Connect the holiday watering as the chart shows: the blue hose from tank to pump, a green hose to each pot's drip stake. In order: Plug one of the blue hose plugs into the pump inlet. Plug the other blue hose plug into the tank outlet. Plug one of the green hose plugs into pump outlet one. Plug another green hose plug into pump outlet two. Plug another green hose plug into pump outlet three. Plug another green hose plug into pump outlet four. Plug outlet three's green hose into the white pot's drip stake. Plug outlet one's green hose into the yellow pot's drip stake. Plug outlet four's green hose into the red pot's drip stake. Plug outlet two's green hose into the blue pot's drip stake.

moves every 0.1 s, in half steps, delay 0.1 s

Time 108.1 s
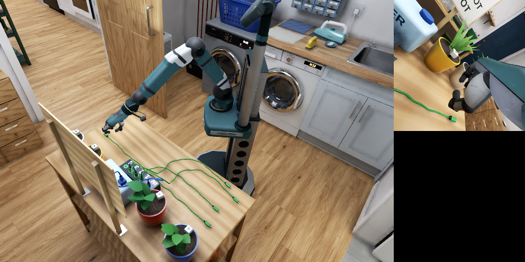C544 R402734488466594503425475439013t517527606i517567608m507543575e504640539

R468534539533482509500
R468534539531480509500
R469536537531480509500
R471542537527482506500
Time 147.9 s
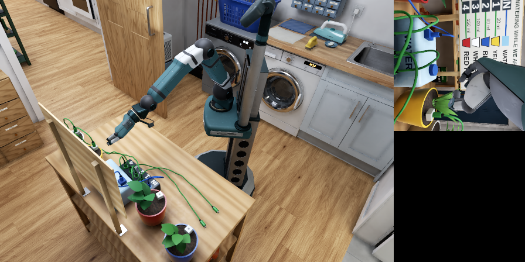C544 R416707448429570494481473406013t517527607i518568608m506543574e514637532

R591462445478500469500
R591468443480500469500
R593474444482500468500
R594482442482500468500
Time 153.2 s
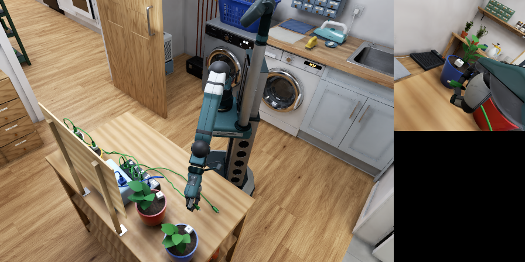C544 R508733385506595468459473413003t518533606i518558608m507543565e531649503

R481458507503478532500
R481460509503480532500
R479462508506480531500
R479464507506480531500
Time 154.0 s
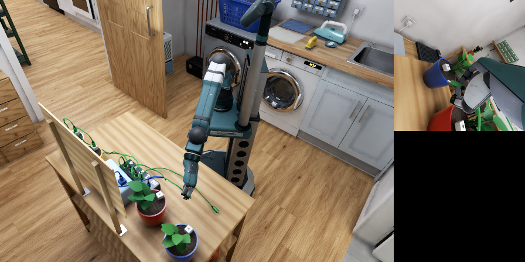C544 R497718389470591472502471404003t518533606i518558608m507544564e532643509

R472476511507482533500
R469478512507482533500
R467484513507482533500
R465490513507484533500
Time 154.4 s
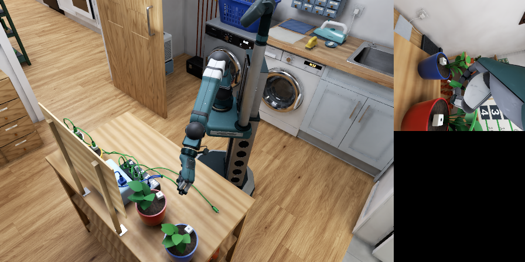C544 R491712391452583471522479405003t518533606i518558608m507544564e531642512

R463496514507484533500
R458500515509484534500
R454506516509486534500
R454512516509486534500
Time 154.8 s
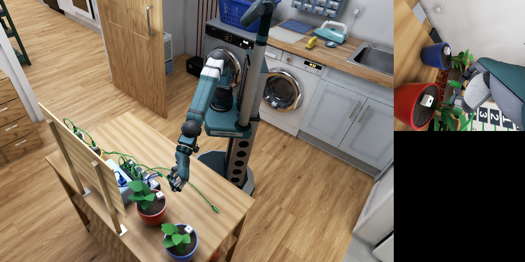C544 R483711393438572469535490407003t518533606i518558608m507544564e530641513

R455522510508488531500
R459530505507490527500
R466534501507494521500
R476534497504496514500
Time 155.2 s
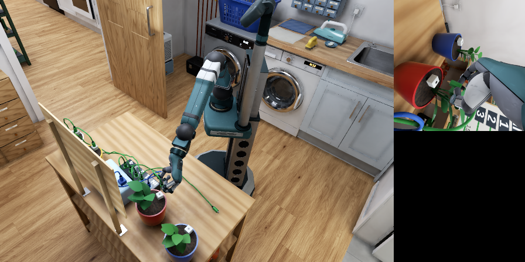C544 R473716395426558466545506411003t518533606i518558608m507544564e527643512

R486520498
R494508498
hold
hold
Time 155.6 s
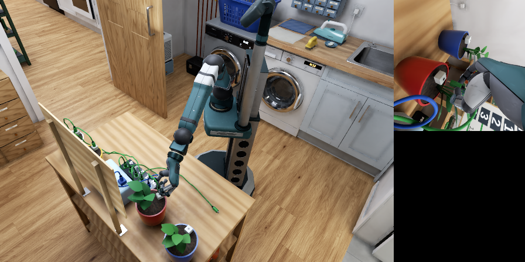C544 R470720395424555466546509412003t518533606i518558608m507544564e525645510

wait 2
R501506502498500499500
R502512501
R500512500498500499500
R500510500
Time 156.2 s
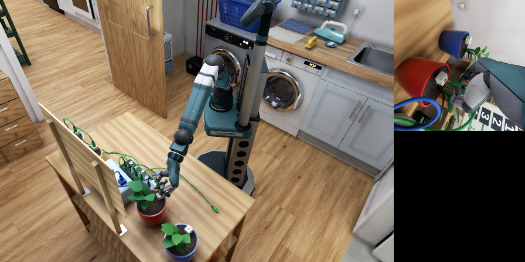C544 R471721395424555466546508411003t518533606i518558608m507544564e525645509

R499508502
R500508500
hold
Ri501495498
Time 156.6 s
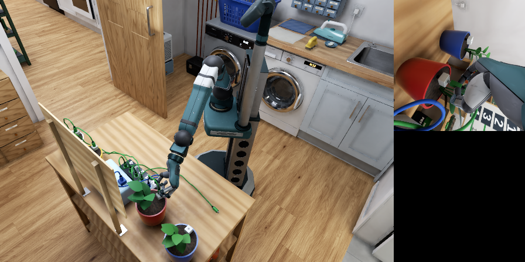C544 R470722395424555465546507411003t518533606i518558608m507544564e525646509

Rt501504498i501494497
Rt501505498i501493497m500501499
R499502502498500499500t501508496i502491495m500501500
R499504502494502498500t502514492i503485491m500500501
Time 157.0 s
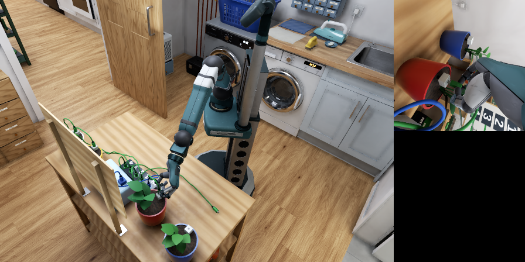C544 R471723395424555465546507411003t518533606i518558608m507545564e525646508

R499504504489506495500t503521487i505479486
R499506504489506495500m500500499
R499510502489504495500t503521488i505479485
R499512502489504495500i505479485
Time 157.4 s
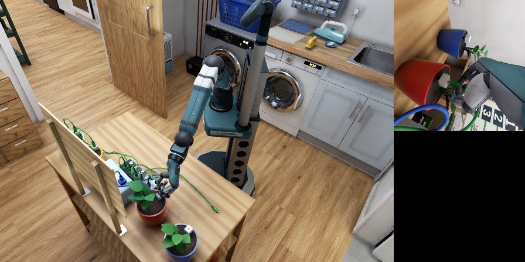C544 R470723395424555464543500410002t518534605i518558608m507545564e525645509

R499514502489504495500
R498518501489504495500
R498520499489504495500
R500522500
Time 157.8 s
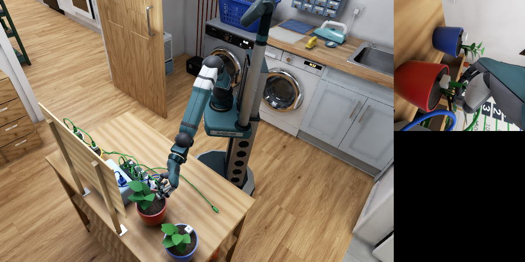C544 R470724395425554462540491409002t516535605i518558608m507545563e524646508

R500522500
R500524500
R498518499501500498500
hold
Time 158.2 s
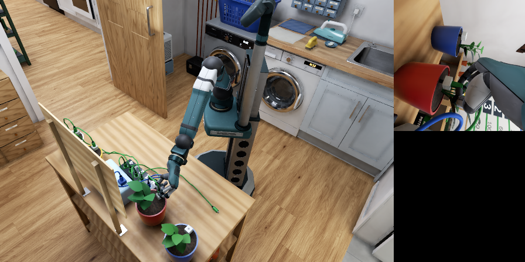C544 R470725395425554461539487409001t515535605i518558607m507545563e524647508

hold
R499506502
R500496500500500500500
R500494500
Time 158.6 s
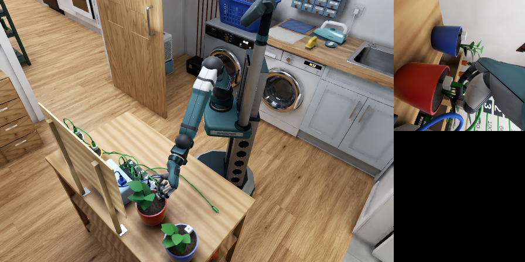C544 R470725395426554461538487409001t515535605i518558608m507545563e524647508

hold
hold
hold
Rt506522487
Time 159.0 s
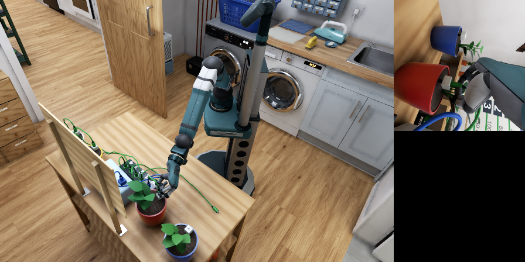C544 R470725395426554461538487409002t516534606i518557607m507545563e524646508

R502500501t503512494i502489494
R502502501t499500500i500499500
Rt500498500i500502500
R500504500t500496500i500504499
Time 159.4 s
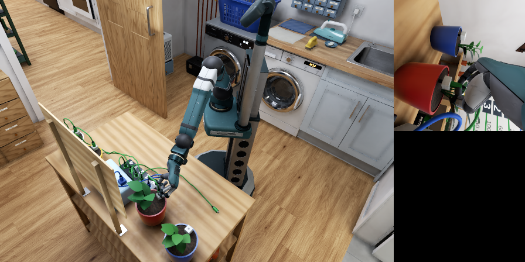C544 R470725395426554461539487409003t516534606i518559608m507545563e524646508

Rt500491501i499509499m500499503
Rt501490502i499509499m500499507
Rt501496500i499506500m500498507
Ri499501500m500499507
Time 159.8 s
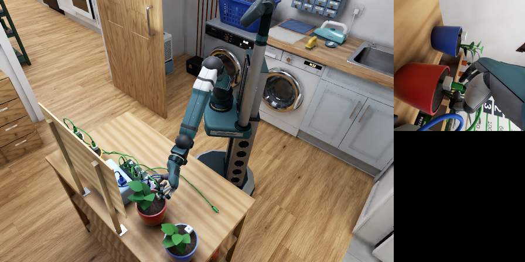C544 R470725395426554461538487409014t516526607i517566607m507544566e524646508

Rt501502499i500499501m500500505
hold
hold
Rm500500502
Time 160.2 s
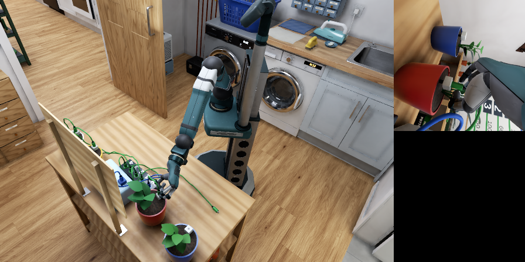C544 R470725395426554461538487409014t517526606i517567608m507543573e524646508

R510490507499500498500t500501500
R529472517499498496500
R549458525498500487500
R565452527495502476500
